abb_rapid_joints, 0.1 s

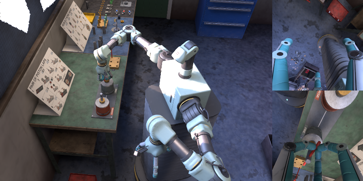R joints 92 70 -94 114 124 -111 102, 413 -397 166, -2 -6 -100, 92 -39 1, 4, tips 0 -14 133, 6 5 133, -6 5 132. L joints 137 73 -99 123 -117 146 -49, 304 367 385, 0 0 -100, 72 -70 0, 142, tips 0 82 147, 71 -41 147, -71 -41 147. Torso joints 389. Base. Camera 533 850 1390, -19 -65 -73, -97 25 2
T_ROB_R: MoveAbsJ [92.3,70.2,-93.9,113.6,124.2,-111.3,102.3], vmax, fine, tool0;
T_ROB_R: g_MoveTo 3.6;
T_ROB_R: Set_thumb [0.0,-13.6,132.7];
T_ROB_R: Set_index [6.2,4.6,132.6];
T_ROB_R: Set_middle [-6.2,5.2,132.3];
T_ROB_L: MoveAbsJ [137.2,73.4,-99.4,122.8,-117.0,146.4,-48.5], vmax, fine, tool0;
T_ROB_L: g_MoveTo 142.1;
T_ROB_L: Set_thumb [0.0,82.0,146.6];
T_ROB_L: Set_index [71.1,-41.0,146.5];
T_ROB_L: Set_middle [-71.1,-41.0,146.5];
Set_torso [389.0];
Set_base [0.0,0.0,0.0];

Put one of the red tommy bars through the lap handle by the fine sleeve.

T_ROB_R: MoveAbsJ [92.1,71.6,-93.7,113.4,124.2,-111.5,100.9], vmax, fine, tool0;
T_ROB_R: g_MoveTo 0.0;
T_ROB_R: Set_thumb [0.0,-10.0,130.8];
T_ROB_R: Set_index [2.5,1.5,129.6];
T_ROB_R: Set_middle [-3.1,1.8,129.7];
T_ROB_L: MoveAbsJ [137.1,73.3,-99.5,122.7,-117.1,146.3,-48.6], vmax, fine, tool0;
Set_base [0.0,-0.1,0.0];
